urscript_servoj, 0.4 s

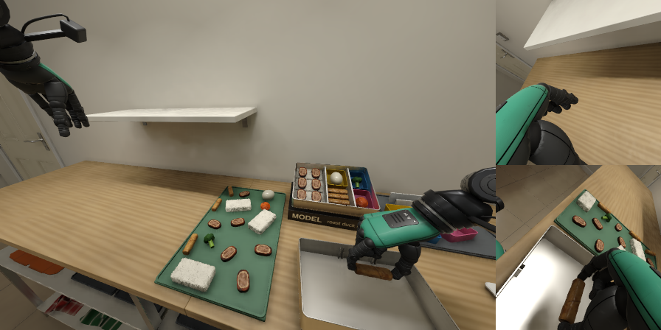R joints 65 55 -46 111 104 -83 -43, 433 -137 96, 0 2 -100, -5 100 2, 40, tips 15 9 124, 15 85 125, 6 43 70, -10 40 63, -21 40 57. L joints 22 116 15 89 90 -91 44, 421 536 368, 1 1 -100, -71 -70 -1, 96, tips 15 12 123, 21 -106 124, 4 -106 125, -13 -107 122, -28 -104 102. Torso joints 225. Base. Head 17 16. Camera 158 27 429, 87 28 -41, 28 -96 -4
servoj([1.1416, 0.9542, -0.7981, 1.9340, 1.8146, -1.4570, -0.7431]) # right
rq_move(149) # right
set_thumb([0.015, 0.009, 0.124]) # right
set_index([0.015, 0.085, 0.125]) # right
set_middle([0.006, 0.043, 0.070]) # right
set_ring([-0.010, 0.040, 0.063]) # right
set_little([-0.021, 0.040, 0.057]) # right
servoj([0.3876, 2.0254, 0.2602, 1.5619, 1.5681, -1.5916, 0.7674]) # left
rq_move(0) # left
set_thumb([0.015, 0.012, 0.123]) # left
set_index([0.021, -0.106, 0.124]) # left
set_middle([0.004, -0.106, 0.125]) # left
set_ring([-0.013, -0.107, 0.122]) # left
set_little([-0.028, -0.104, 0.102]) # left
set_torso([0.225])
set_base([0.000, 0.000, 0.0000])
set_head([0.2916, 0.2801])

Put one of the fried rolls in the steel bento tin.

servoj([1.0996, 0.9970, -0.7883, 1.9364, 1.8303, -1.4527, -0.8000]) # right
rq_move(159) # right
set_thumb([0.015, 0.012, 0.124]) # right
set_index([0.015, 0.083, 0.125]) # right
servoj([0.3882, 2.0256, 0.2599, 1.5629, 1.5673, -1.5918, 0.7678]) # left
set_base([0.000, 0.000, 0.0001])
